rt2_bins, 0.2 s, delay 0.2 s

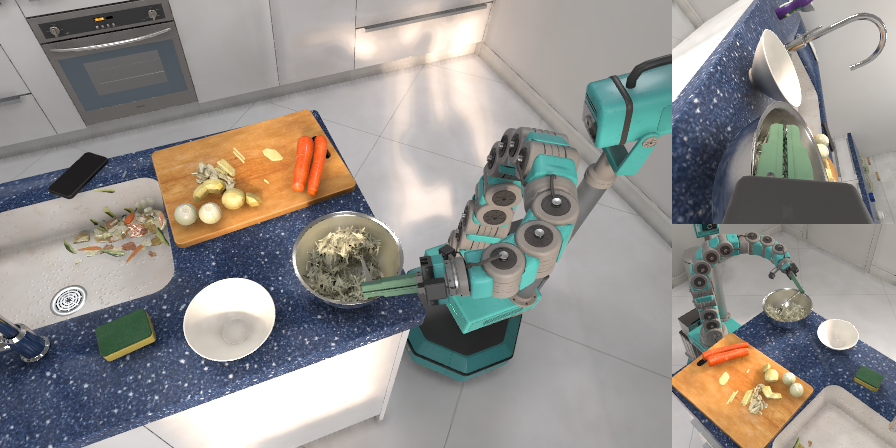R 516 224 979, 92 -31 -23, 3 -54 84, 1. Camera 711 583 1695, -21 -57 -79, -94 35 0

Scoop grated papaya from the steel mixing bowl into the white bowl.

0 128 129 128 123 128 128 255
